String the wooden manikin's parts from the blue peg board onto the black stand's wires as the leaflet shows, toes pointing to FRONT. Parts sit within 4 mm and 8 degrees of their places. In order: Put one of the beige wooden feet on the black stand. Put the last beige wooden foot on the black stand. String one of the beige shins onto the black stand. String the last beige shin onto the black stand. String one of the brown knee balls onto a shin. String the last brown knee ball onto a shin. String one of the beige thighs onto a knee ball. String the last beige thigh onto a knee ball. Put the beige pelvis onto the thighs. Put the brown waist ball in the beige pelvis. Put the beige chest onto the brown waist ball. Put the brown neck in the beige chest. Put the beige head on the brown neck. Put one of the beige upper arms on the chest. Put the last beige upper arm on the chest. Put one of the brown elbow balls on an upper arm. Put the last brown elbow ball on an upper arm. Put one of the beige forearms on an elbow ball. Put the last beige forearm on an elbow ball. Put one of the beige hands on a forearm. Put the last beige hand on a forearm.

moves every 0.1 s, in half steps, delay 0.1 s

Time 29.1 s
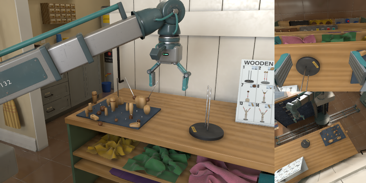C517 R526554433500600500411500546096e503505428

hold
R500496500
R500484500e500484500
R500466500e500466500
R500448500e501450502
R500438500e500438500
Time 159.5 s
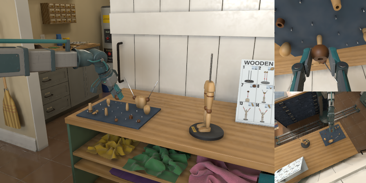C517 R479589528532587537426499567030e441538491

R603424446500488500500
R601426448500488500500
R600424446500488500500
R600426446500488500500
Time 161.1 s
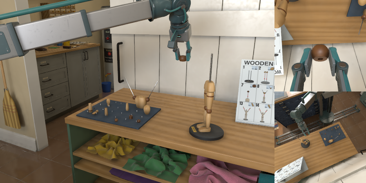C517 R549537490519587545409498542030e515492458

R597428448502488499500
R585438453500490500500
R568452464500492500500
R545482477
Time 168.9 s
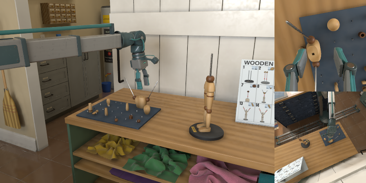C517 R507582541514599497446505416049e480525525

R488544543491484502500
R495544522
R499540508
R500534503500498500500
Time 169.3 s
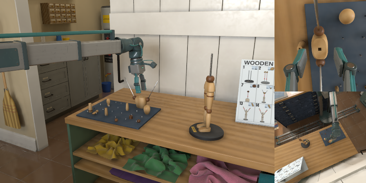C517 R505590549514599492454499411049e479533536

hold
hold
R500502500
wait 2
R500518500
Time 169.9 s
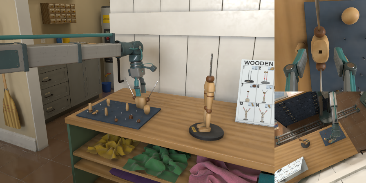C517 R505594549514599492455500411049e479537537

R498534501503500500500
R498550501
R500552500
R499540498
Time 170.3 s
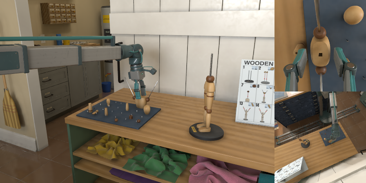C517 R505599549514599493455500411049e478541536

R500522500
hold
R500502500
R500500500500500500460
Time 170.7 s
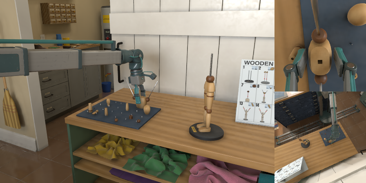C517 R505604549514599494455501411049e478545536

R500500500500500500460
R500500500500500500460
R500500500500500500460
R500500500500500500462
hold
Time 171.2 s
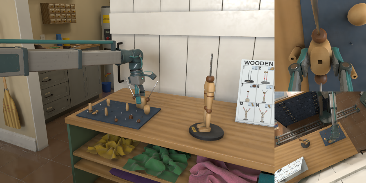C517 R505604549514599494455501411038e478545536

hold
hold
R500488500
R502474496500502500500
R512458486500506500500
